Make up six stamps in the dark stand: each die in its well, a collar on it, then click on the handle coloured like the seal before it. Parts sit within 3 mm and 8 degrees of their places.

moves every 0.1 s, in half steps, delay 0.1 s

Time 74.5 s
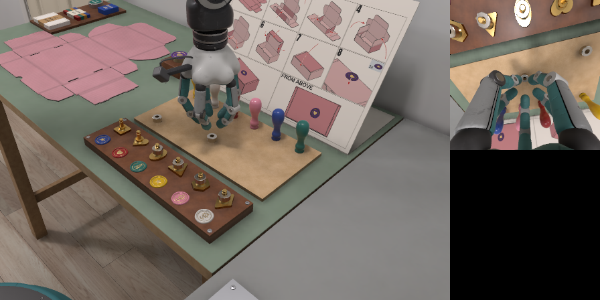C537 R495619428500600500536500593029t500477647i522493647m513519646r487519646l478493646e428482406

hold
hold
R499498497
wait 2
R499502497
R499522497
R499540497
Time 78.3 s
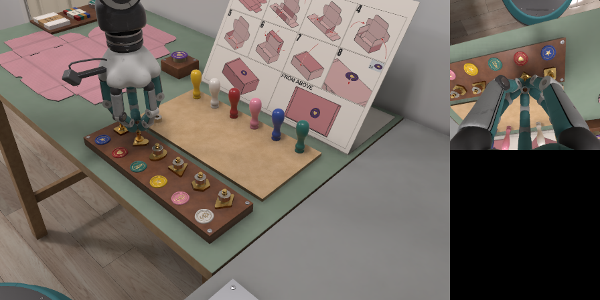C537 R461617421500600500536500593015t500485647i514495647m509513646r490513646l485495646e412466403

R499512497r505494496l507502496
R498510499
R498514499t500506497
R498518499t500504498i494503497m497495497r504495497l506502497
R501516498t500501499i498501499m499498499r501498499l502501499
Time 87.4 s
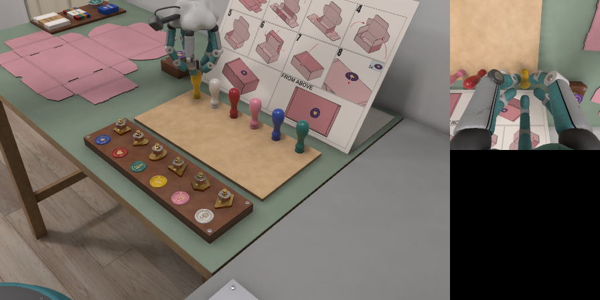C537 R486612469500600500515500599033t500475647i523492647m515520647r485520647l476492647e420484425

R499522497t500505500i494502499m497496500r504495499l505502500
R499508497t500505500
R499502497t500505500i495501500m497496500r503496500l505501500
Rt500505500i496501500m497496500r503496500l505501500
Rt500505500i500500501m497496500r501498500l505502500
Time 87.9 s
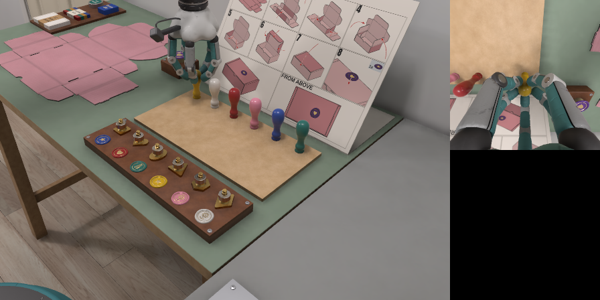C537 R486617469500600500515500599022t500481647i518494647m512516647r489515647l481494647e422487426

Rt500501499i498501499m499499499l502501499
Rt500515491i479507487m487483487r512483487l520506487
Rt500527480i463512470m478469470r522469470l536511470
Rt500535472i456514455m473463455r527463455l544514455
R499490497i457514456m474463456r527464456l543513456
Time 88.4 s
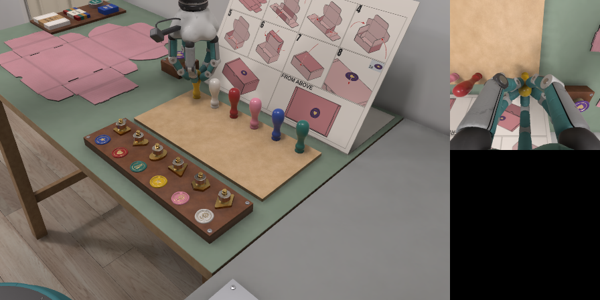C537 R486617469500600500515500599017t500484646i515495646m510514646r490514646l484495646e422487426

R500482494t500533473i458514457m475464457r526464457l543512457
R498468474
R496462448
R497468419
R496482398
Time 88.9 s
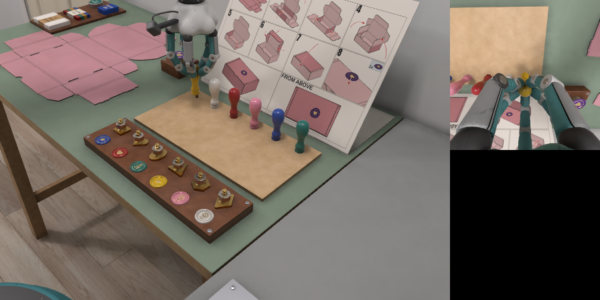C537 R485611462500600500515500599016t500484645i515495646m509514646r491513645l484496646e420482422

R495488389
R493490388
R493490388
R493490388
R493490388
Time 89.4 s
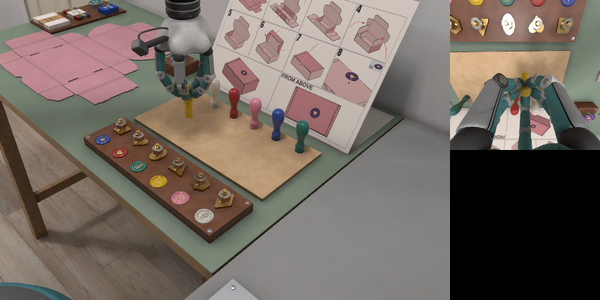C537 R484608433500600501515499599016t500484645i515495646m509514646r491513645l484496646e418472408

R493490388l543511458
R494490391
R496490398
R494492422
R495494450
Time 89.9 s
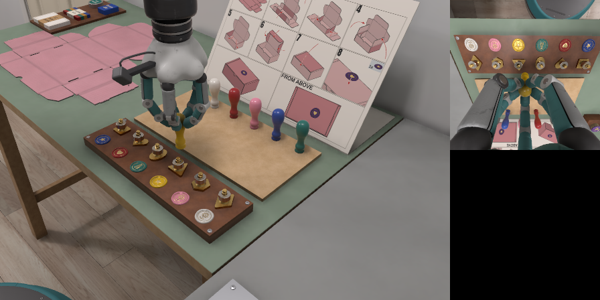C537 R482606405500600501515499599016t500484645i515495646m509514645r490513645l484496646e416467395

R497498476
hold
hold
Ri458515457m475463458l543510457
hold
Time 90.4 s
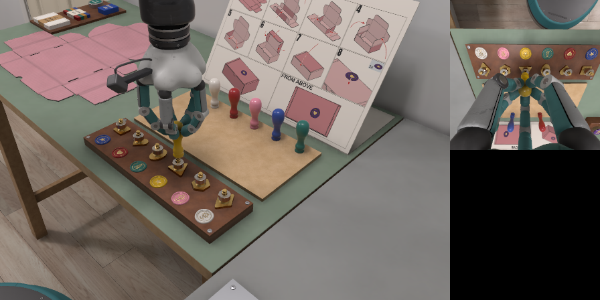C537 R482606401500600500515500599016t500484645i515495646m509514645r490513645l484496646e415466392

hold
R498502499
R498508499499500502500
R498510499
R500508500
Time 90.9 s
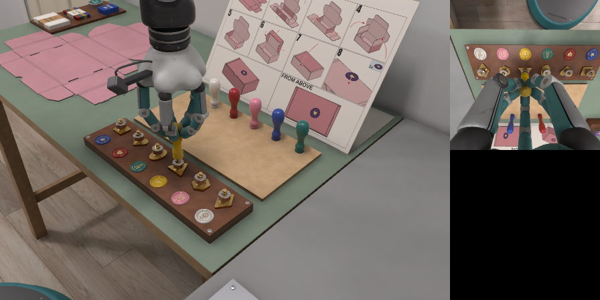C537 R481607401499600500515500599016t500484645i515495646m509514646r490513645l484495646e416467392

R500506500
R498506499
hold
hold
hold
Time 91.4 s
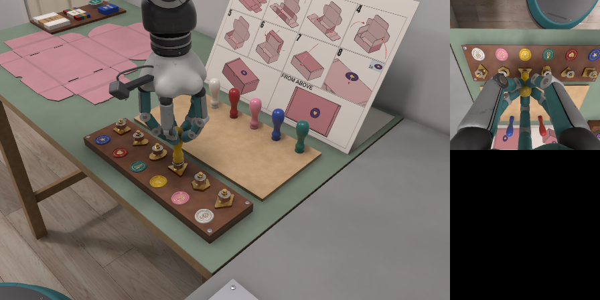C537 R481609401499600500515500599016t500484645i515495646m509514646r490513645l484495646e417468392

R498510499
R498520499
R498526499i458514457m474464457l543513457
R498532499
R498534499
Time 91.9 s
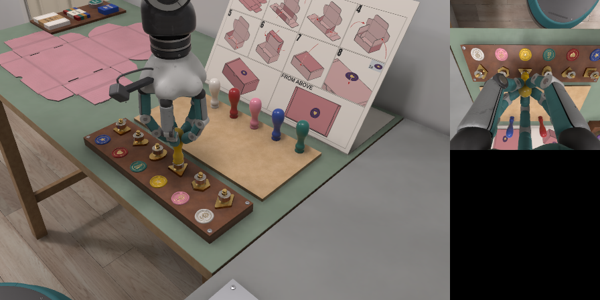C537 R482610401500600500515500599016t500484645i515495645m509514645r490513645l484496645e418469392

R498532499
R498514499
R499498497
R499496497
hold
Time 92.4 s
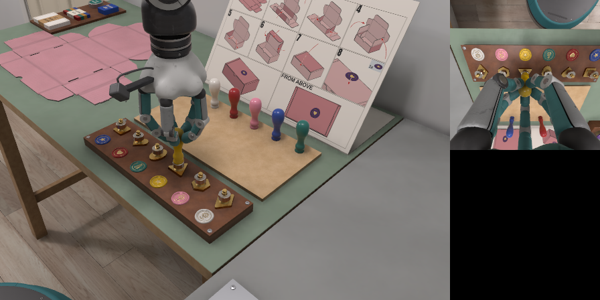C537 R482609401499600500515500599016t500484645i515495645m509514645r490513645l484496645e418468392

hold
hold
R498494499
R498492499
R498492499
hold
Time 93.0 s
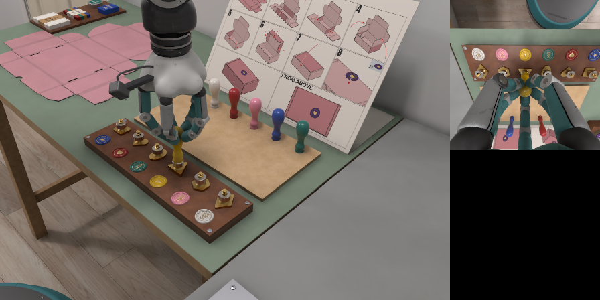C537 R481609401499600500515500599016t500484645i515495645m509514645r490513645l484496645e417468392

hold
hold
R498502499t500518488i475508482m485478482r516478482l526507482
R498504499t500499500i499500500m500499500r500499500l501500500
R498504499i500501500m500501500r500501500l499500500
Ri500500499
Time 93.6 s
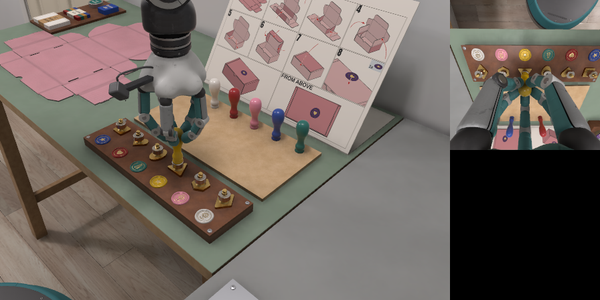C537 R481609401499600500515500599019t500482646i517494646m510515646r490514646l482495646e417468392

Rt500501499m500500499r500500499
R499498497t500500499i500500499m500500499r500500499l500500499
R499492497t500496499i504499499m502503499r497503499l496498499
R500484500t500494500i506498500m504504500r496504500l495497500
R509466511t500494501r497504501
R522454524t500497501i503499501
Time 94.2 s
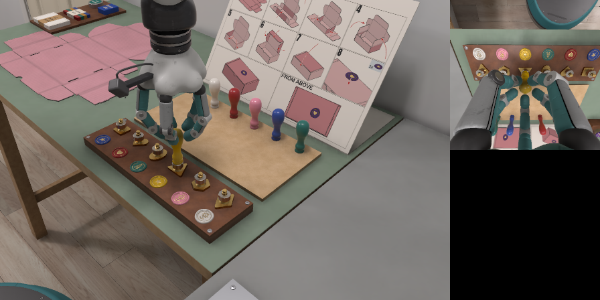C537 R482607401499600500515500599029t500477645i521493645m513519646r486518646l478493646e417467392

R541468547t500499501m501501501
R560490566i501500501
R570506576
R571510578
R569512578
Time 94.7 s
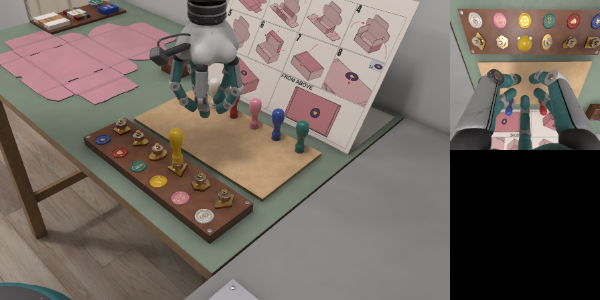C537 R496603416499600499515501599033t500475646i524492647m515520647r486520646l476493646e421472398

R569510578
R568510575503500497500
R562510569
R546508551
R529504533
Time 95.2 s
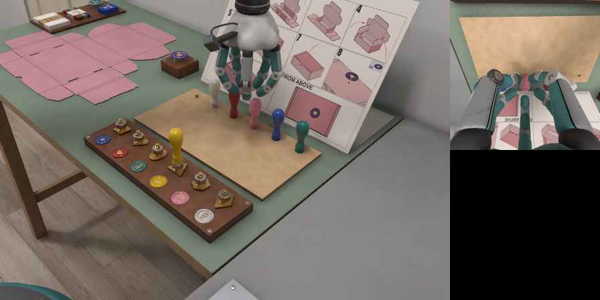C537 R514606436499600500515500599033t500475646i524492647m515520647r486520646l476493646e432488408

R515500513
R503498503
hold
hold
R498522499
R498544499
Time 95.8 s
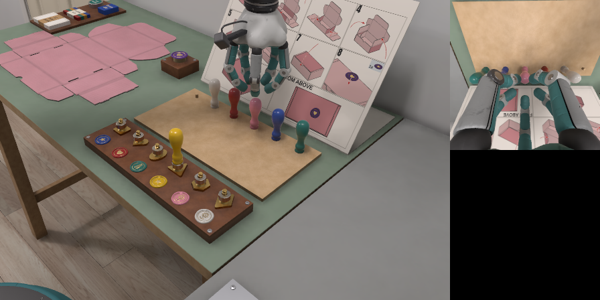C537 R517606439500600501515499599033t500475646i524492647m515520647r486520646l476493646e434492410

R498548499
R501534498t500501500i498501500m499498500r501499500l501500500
R499520497t500505500i495502500m497496500r503496500l504501500
R499510497m497496500
Rt500505500i495502500m497496500r503496500l504501500
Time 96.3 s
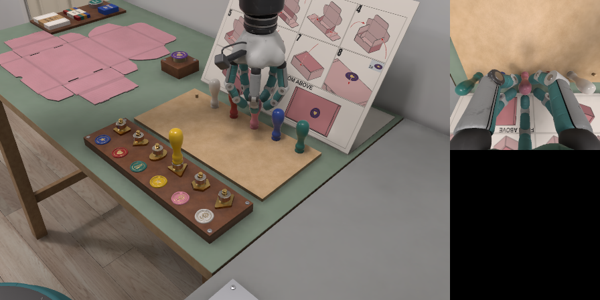C537 R517616439500600501515499599030t500477646i522493647m514519647r486519646l477493646e437498411

Rt500505500i495502500m497495500r503496500l504501500
R498498499t500505500i495502500m497495500r503496500l504501500
Rt500499500i497501500m499499500r500499500l504501501
Rt500507496i489503494m493491494r506491494l509503495
Rt500522486i471509479m482475478r518476479l527509480
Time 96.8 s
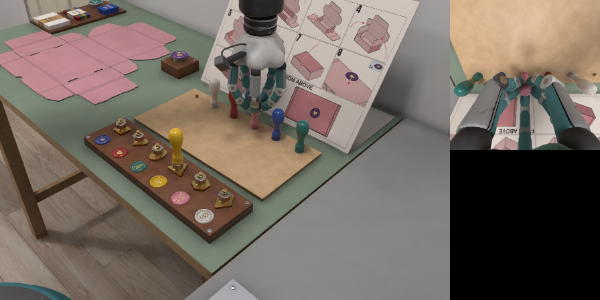C537 R517617439500600501515499599021t500481647i517495648m511515648r489515648l482494647e437498411

Rt500532476i459513462m475465462r525466463l539513463
Rt500526482i466511471m479470471r521471472l533511472
R499494497t500525483i467511472m480471472r520472473l532510474
R499488497
R495474490498502499500
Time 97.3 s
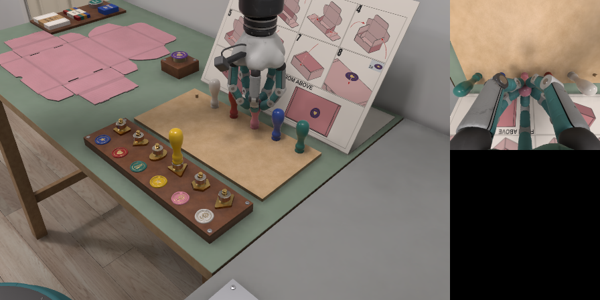C537 R517617439500600501515499599017t500484645i515495646m509514646r490514646l484495645e437498411

R489456477
R476452452
R460466424500502500500
R451482406
R448490401500504500500
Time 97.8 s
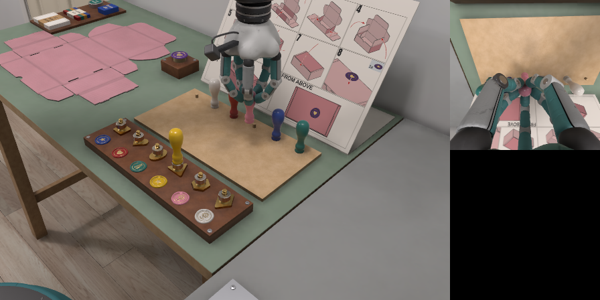C537 R512608430500600500516500599017t500484646i515495646m509514646r490514646l484495645e432487406

R448492401500506500500i467512472l532509474
R448492401r520472474
R448492403499504502500m480470473
R449494405499504502500
R457494419500504500500
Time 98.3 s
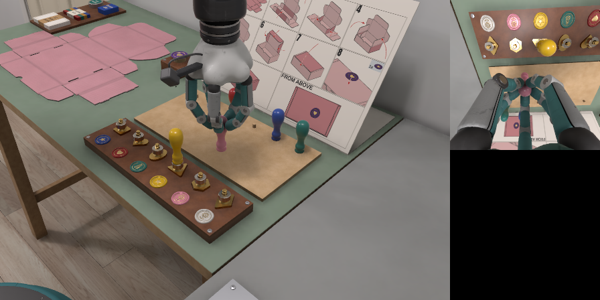C537 R499606404501600500520500598017t500484646i515495646m509514646r490514646l484495645e424474393

R471496442
R481496468499502502500
R492498487
Rl533509474
R500498500498500499500
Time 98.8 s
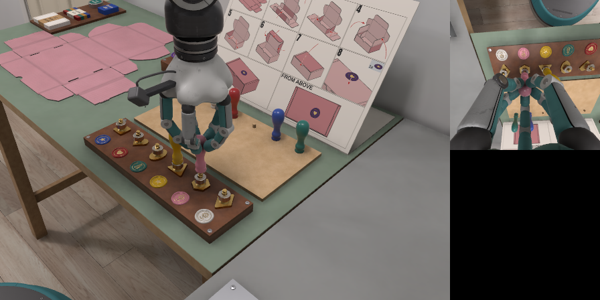C537 R492605391500600501522499598017t500484646i515495646m509514646r490514646l484495645e420470387

hold
hold
R497504501501500503500
R499510502501500504500
R500510500
